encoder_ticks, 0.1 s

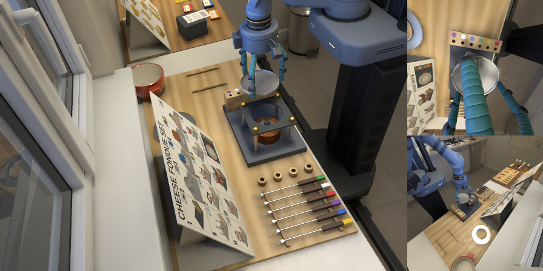R joints 32 -79 20 116 -14 52 71, 411 148 986, 0 -1 -100, -61 -80 1, 116. Torso joints 790. Base. Camera 694 929 1662, -7 -68 -73, -96 24 -13
2410,1152,2280,3364,1889,2638,2853,116,790,0,0,2048

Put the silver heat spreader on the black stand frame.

2346,1171,2314,3300,1885,2665,2836,107,790,0,0,2048
